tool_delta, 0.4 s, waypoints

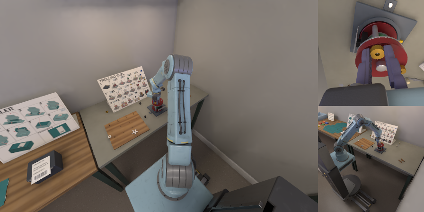R -19 596 649, 0 100 0, -92 0 40, 19. Base. Camera 1512, 0 70 71, 100 0 0

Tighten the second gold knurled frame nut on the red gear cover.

R501501500500501521490 B500500500
